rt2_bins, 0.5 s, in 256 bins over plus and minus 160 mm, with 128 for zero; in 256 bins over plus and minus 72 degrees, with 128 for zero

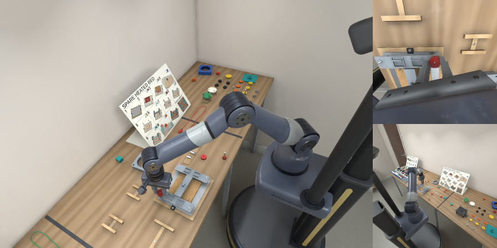R 497 414 881, 1 1 -100, 96 28 1, 28. Base. Camera 110 768 1753, 39 -60 -70, -87 -49 -6

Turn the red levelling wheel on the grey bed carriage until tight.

0 128 128 128 128 128 75 255 128 128 128
